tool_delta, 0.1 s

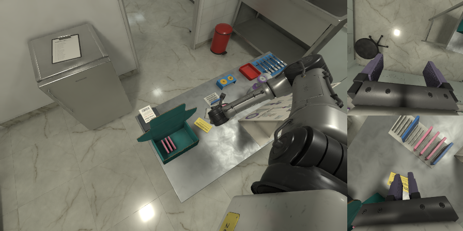R 217 759 418, 10 85 51, 98 0 -19, 16. L -396 367 -335, -11 96 25, 81 -6 58, 94. Base. Head -54 62. Camera 874, 0 88 48, 100 0 0

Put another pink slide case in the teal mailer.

R523531525491500515500 L500500500 B500500500 E501500
